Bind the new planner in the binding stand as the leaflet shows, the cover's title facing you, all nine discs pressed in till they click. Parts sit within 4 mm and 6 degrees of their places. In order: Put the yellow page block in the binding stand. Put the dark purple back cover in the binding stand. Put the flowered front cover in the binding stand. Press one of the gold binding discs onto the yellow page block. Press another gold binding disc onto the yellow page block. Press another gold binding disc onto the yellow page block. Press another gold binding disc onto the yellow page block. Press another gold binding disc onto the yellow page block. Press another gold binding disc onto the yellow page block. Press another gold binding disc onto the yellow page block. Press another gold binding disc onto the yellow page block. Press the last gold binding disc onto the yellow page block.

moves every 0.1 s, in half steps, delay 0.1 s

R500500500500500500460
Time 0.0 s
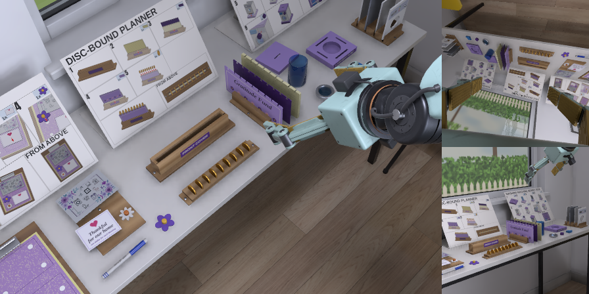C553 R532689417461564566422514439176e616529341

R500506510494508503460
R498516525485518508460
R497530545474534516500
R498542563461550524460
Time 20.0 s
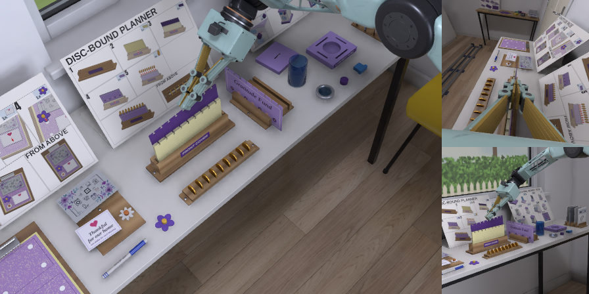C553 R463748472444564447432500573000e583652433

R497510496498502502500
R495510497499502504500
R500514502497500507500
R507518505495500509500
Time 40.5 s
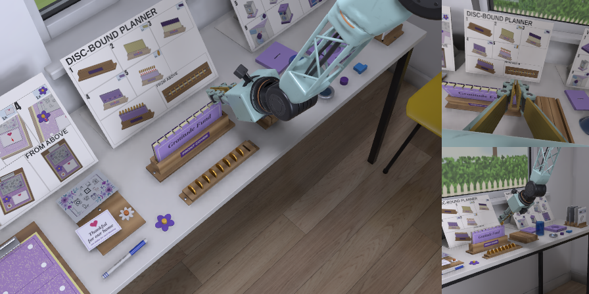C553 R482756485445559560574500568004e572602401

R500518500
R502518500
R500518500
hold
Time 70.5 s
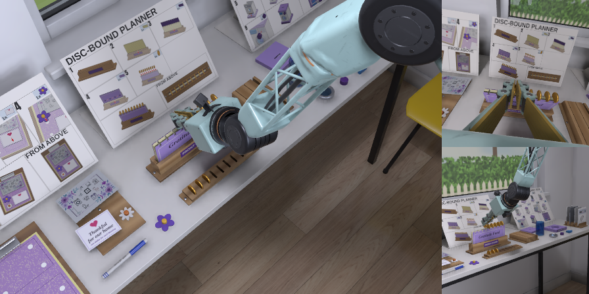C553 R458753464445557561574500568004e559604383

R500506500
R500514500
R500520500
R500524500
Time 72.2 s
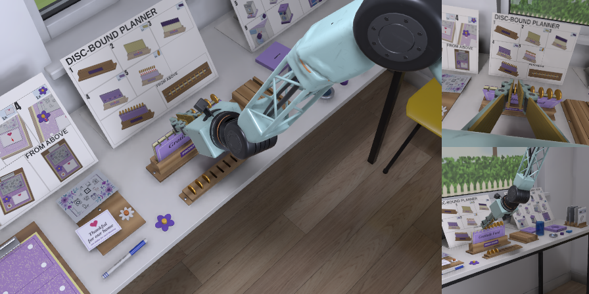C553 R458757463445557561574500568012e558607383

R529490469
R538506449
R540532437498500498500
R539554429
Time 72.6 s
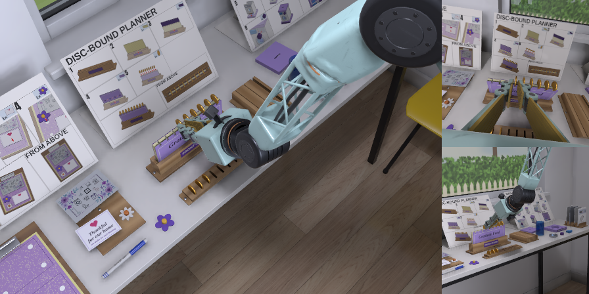C553 R465758456444557560573500568013e558603381

R537560427500500498500
R533564430499500496500
R532562436
R527546451498500498500
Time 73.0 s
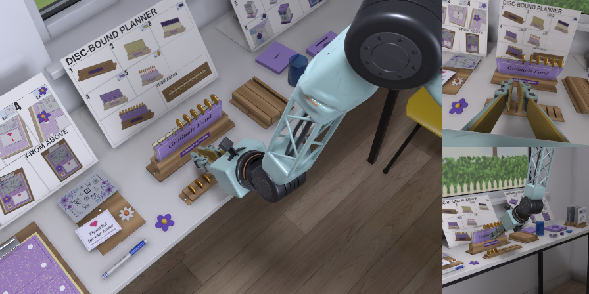C553 R473770441445559559573500568013e553608375

R519532467
R508516485
hold
R500500500
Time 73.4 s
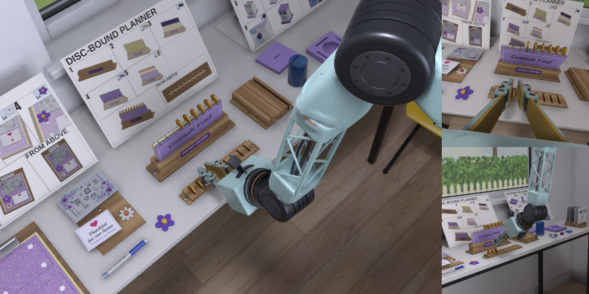C553 R476776435445559559573500568013e550612373

hold
R500504500
R497518505
R493532507
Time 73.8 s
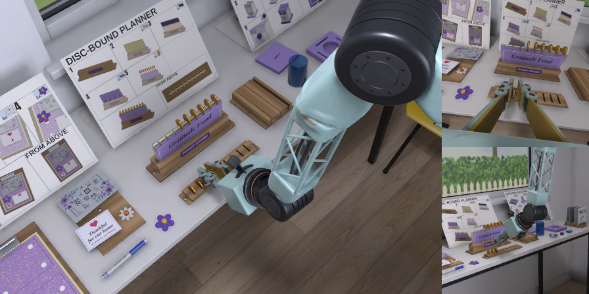C553 R476777435445559559573500568013e550612372

R491536508
R493530505500500500500
R498518502
R498506502
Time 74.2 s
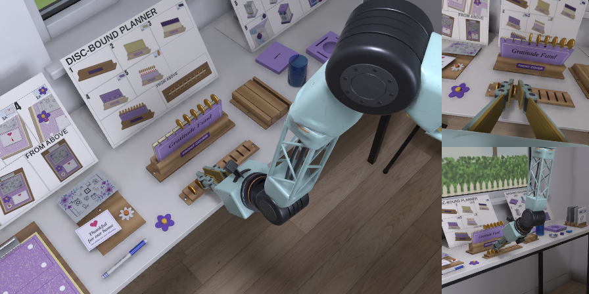C553 R475783436445560559573500568013e548618374

hold
R500504500500500500487
hold
hold
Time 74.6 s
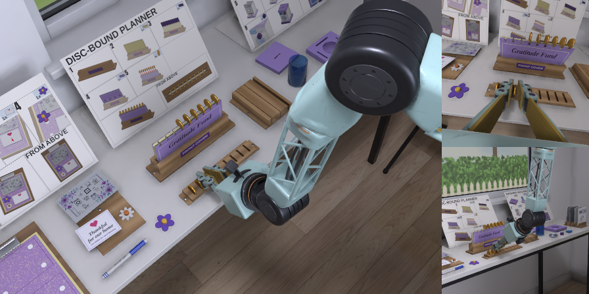C553 R475783436445559559573500568010e548619374

hold
R500498502
R498480502
R495458505
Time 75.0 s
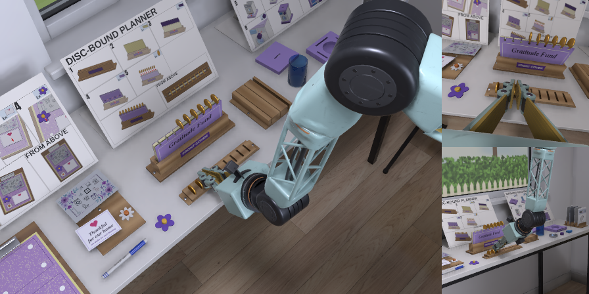C553 R475783436445559559573500568004e548619374

R483440519
R469432533
R460428543500500500500
R461424545502500502500
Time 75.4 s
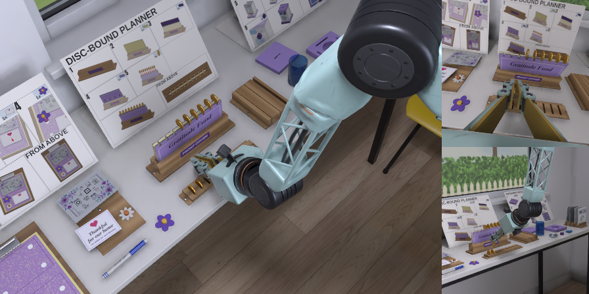C553 R470771441445559559573500568004e551611374

R459426547
R459432547503500504500
R455446550
R455466550
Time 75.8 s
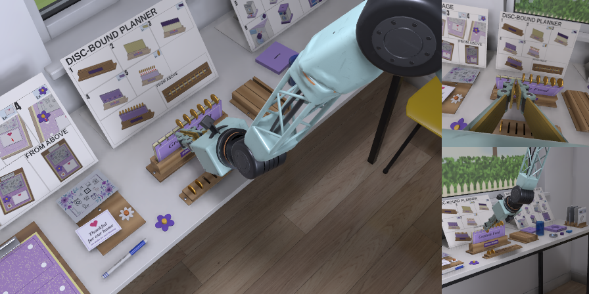C553 R461755451445558560574500568004e556602376

R462490543
R474502528
R486504514
hold
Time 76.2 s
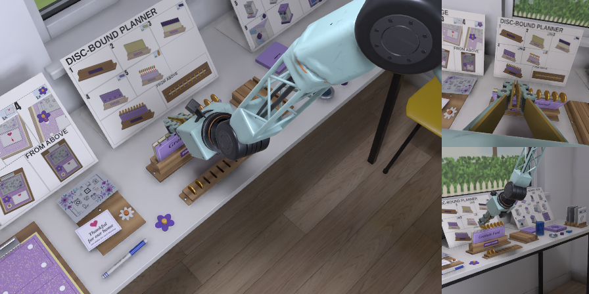C553 R454753459445558560574500568004e557604379

hold
hold
hold
hold
R500508500
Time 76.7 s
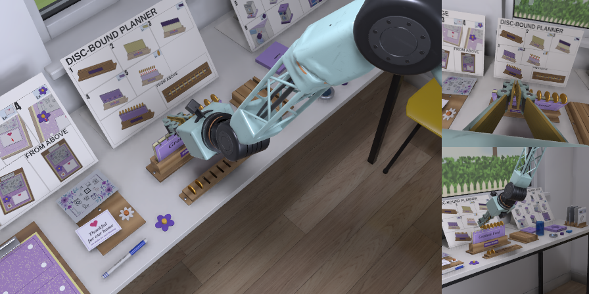C553 R454753459444557560573500568004e557605379

R500514500
R500520500
R500522500
R500522500
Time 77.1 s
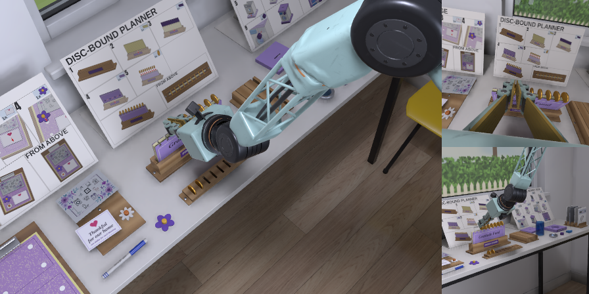C553 R454756459444557560573500568004e556607380

R500518500
R500520500
hold
hold
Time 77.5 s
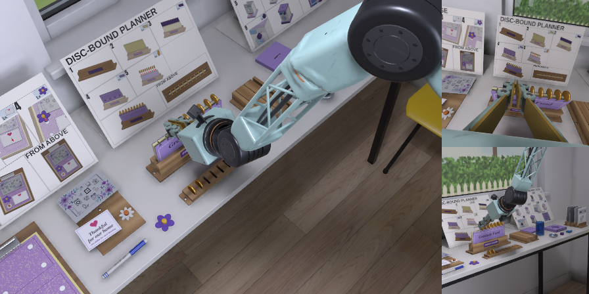C553 R454757459444556561573500568004e555609380

R502512500
R502504500498500498510
R500502500498500498507
hold
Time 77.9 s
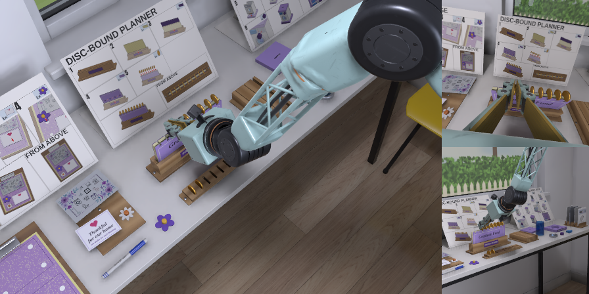C553 R454757459444556561573500568004e555608380

R500500502500500498500
R502498500
R514492486
R529488469
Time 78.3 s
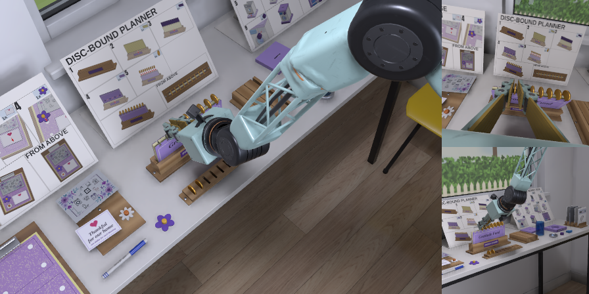C553 R454757459444557560573500568012e555608380

R540506449
R542534434
R539556429500502498500
R537562429497502496500
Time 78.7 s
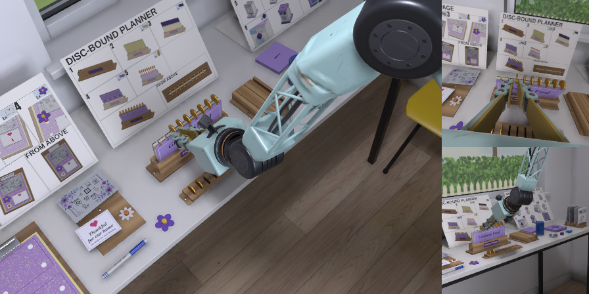C553 R461759449444557560573500568013e555604376

R535566431
R534562438
R524546449500500498500
R517532467
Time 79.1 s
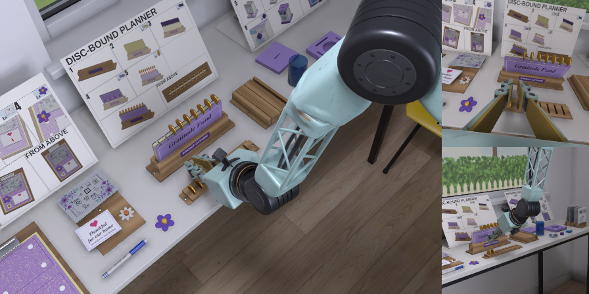C553 R469772435445558560573500568013e550610370

R510516484
R503506495
hold
hold
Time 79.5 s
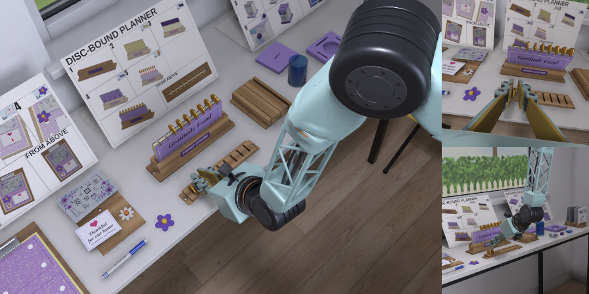C553 R472776430445559560574500568013e548613368

R496516503
R493532507
R491540509
R493532507
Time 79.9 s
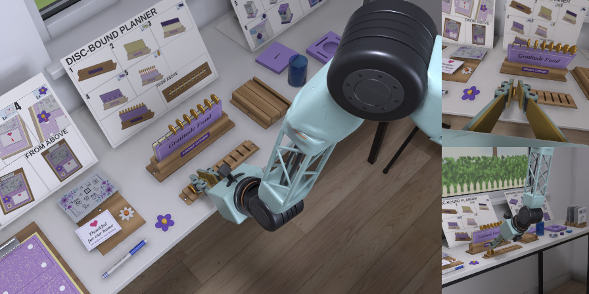C553 R471779431446559559574500568013e547616368

R496516503
R500506500
hold
R500504500498500500487
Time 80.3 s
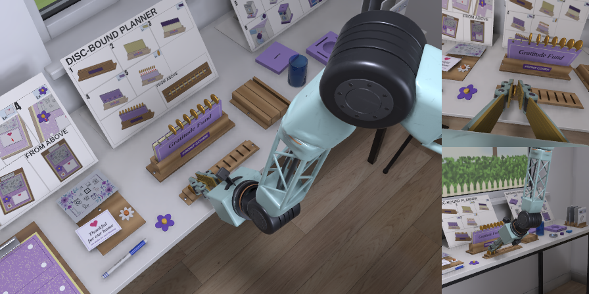C553 R470783432445559560574500568013e546620369

hold
hold
hold
R500498500
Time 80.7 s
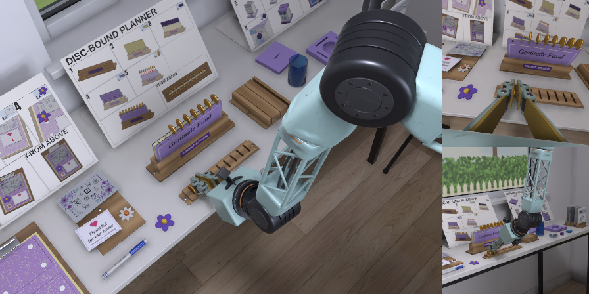C553 R470784432445559559574500568004e546620370

R498480502
R495460505
R485440519
R471430533502500500500
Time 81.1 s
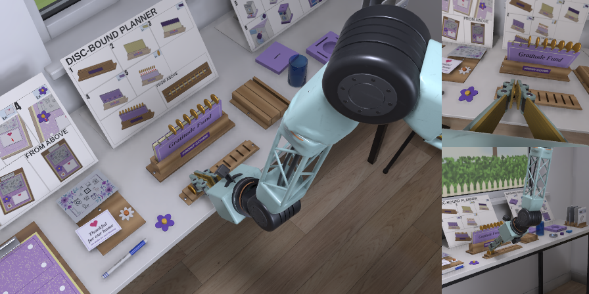C553 R469780432445559559574500568004e547617369

R462428543
R457426546502500502500
R459426547
R459430547
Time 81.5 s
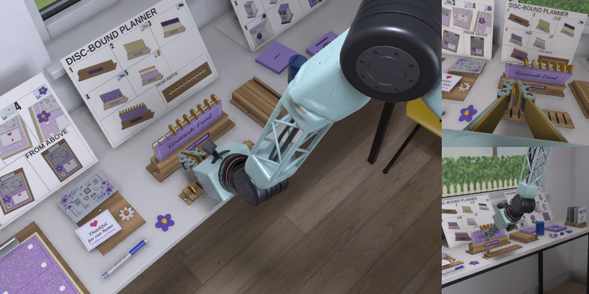C553 R462765440445558560574500568004e552607371

R455446548503498504500
R453468548
R462490543
R475500530
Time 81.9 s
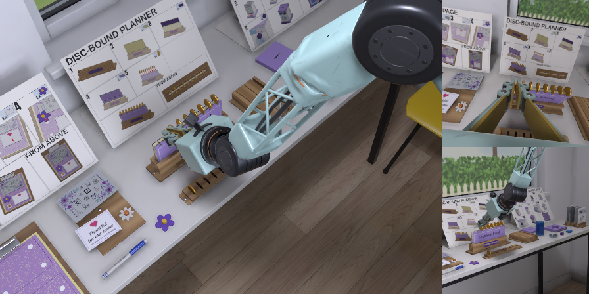C553 R452753451445558560573500568004e555603374

R488504516
R497504505
hold
hold
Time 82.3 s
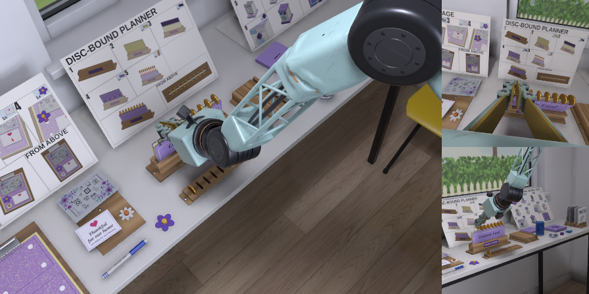C553 R449753455444557560573500568004e554606376

hold
hold
R500508500
R500514500
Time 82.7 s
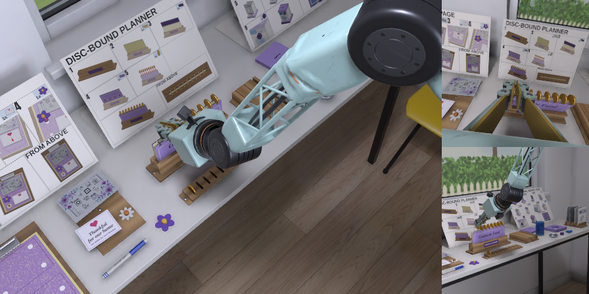C553 R449753455444557560573500568004e554606376

R500520500
R500522498
R500520500
R500518500
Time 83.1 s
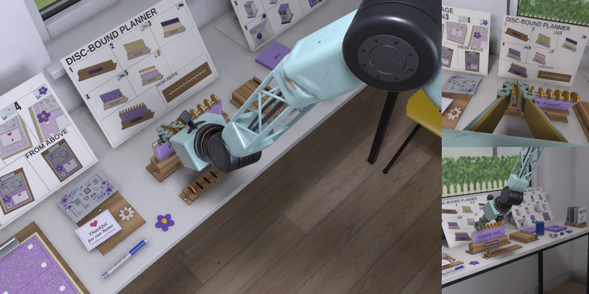C553 R449757455444556561573500568004e553609376

R500520500
hold
hold
R500512500
R502504500498500498510
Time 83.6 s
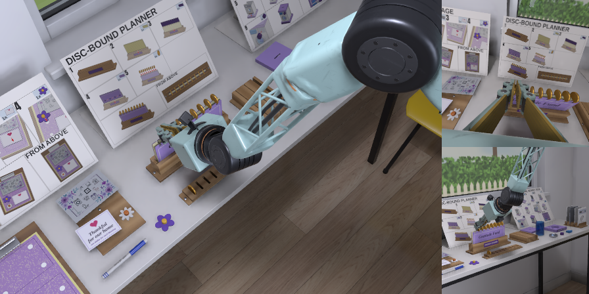C553 R449757455444556561573500568004e553610376

R500502500498500498507
hold
hold
R504500499
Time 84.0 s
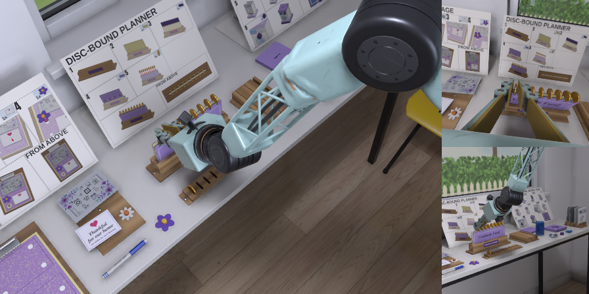C553 R449757454444557560573500568013e553609376

R516492485
R529488469
R538504449
R540534435498502498500
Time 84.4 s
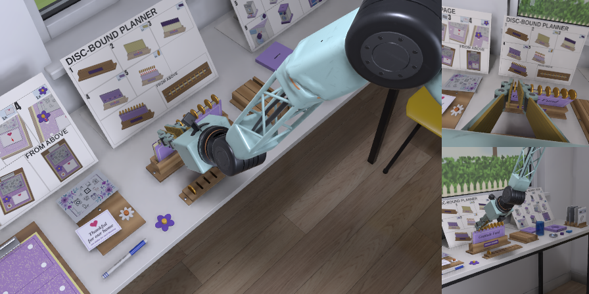C553 R452756451444557560573500568013e554606375

R539558429
R539562429499502496500
R538566433499500496500
R533560438
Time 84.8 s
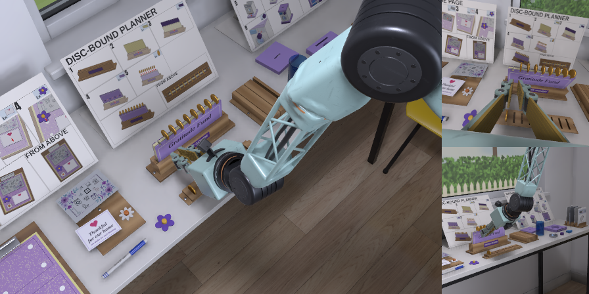C553 R461765437444558560573500568013e550608369

R525546451498500498500
R517532467
R510516484
R503506493
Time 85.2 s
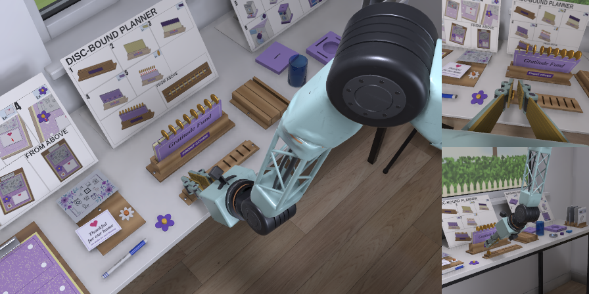C553 R466775427445558559573500568013e546613364

hold
hold
hold
hold
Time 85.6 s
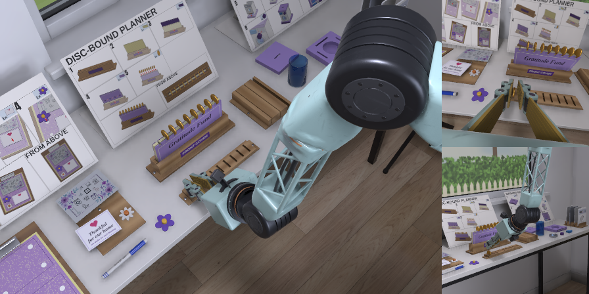C553 R467776426445559559573500568013e546613364

R496516503
R493534507
R491540509
R495532507
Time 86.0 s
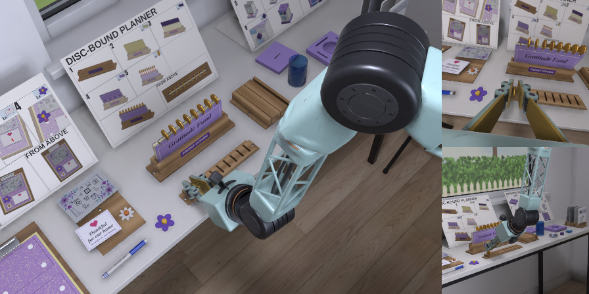C553 R466781427445559559573500568013e545616364

R496516503
hold
hold
R502500500500500500487
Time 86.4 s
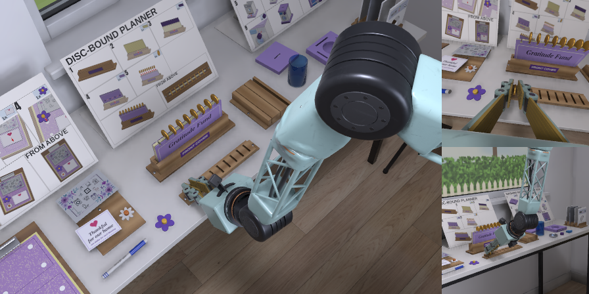C553 R465784428445559559573500568013e544621365

hold
R500500500
hold
hold
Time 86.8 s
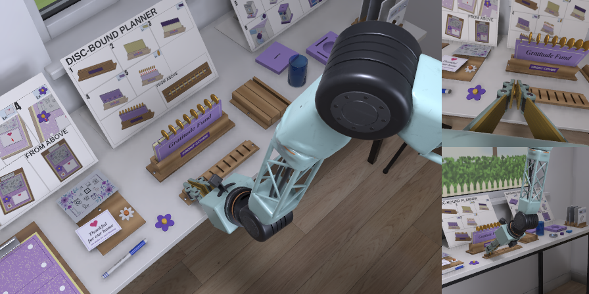C553 R465784428445559559573500568004e544621365

hold
R500498500
R498480500
R495460505
R485440519
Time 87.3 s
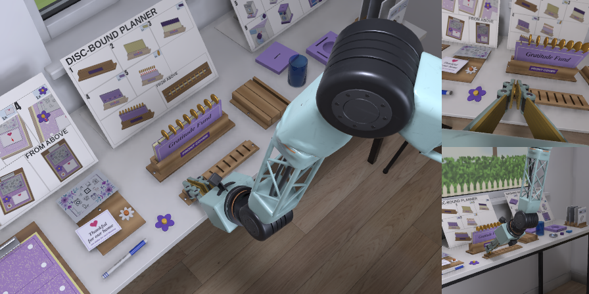C553 R465781428444558559573500568004e544620365

R469430533
R460426543500502500500
R459424547502500502500
R459426547
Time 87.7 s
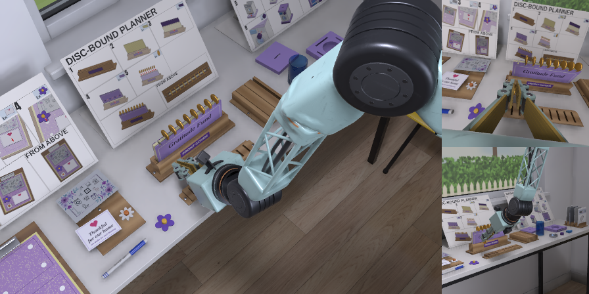C553 R458766435445559560574500568004e548610366

R457430547503500504500
R455448548
R455468550
R462488543
